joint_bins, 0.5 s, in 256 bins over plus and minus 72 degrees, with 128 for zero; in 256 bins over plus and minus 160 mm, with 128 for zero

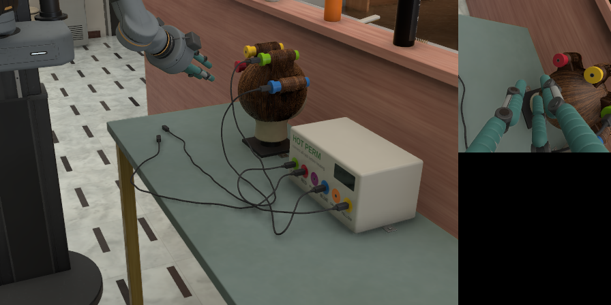R joints -3 -51 49 111 -68 -63 130, 280 496 221, -49 69 -54, -32 43 84, 27. Torso joints 808. Base. Camera 1634 -5 659, -84 35 -42, 39 92 0

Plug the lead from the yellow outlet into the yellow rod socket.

117 140 149 104 97 113 135 54 128 128 128 128
